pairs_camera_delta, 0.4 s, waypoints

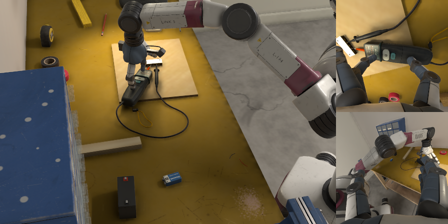R 321 -395 1401, -62 67 -42, -74 -30 61, 126, tips 0 -75 145, 23 74 147, 0 74 147, -23 74 147. L -99 -118 1530, 2 67 74, -32 71 -63, 71, tips 0 45 145, 23 -103 129, 0 -43 147, -23 -103 129. Camera 982, 1 -75 -66

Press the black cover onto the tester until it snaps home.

R: position x=+0 y=+0 z=+0 | L: position x=-1 y=+13 z=+12 rotation rx=+0.0 ry=+0.0 rz=+0.0 grip=+1 thumb thumb_x=+0 thumb_y=+0 thumb_z=+0 index index_x=+0 index_y=+0 index_z=+0 middle middle_x=+0 middle_y=+0 middle_z=+0 ring ring_x=+0 ring_y=+1 ring_z=+1
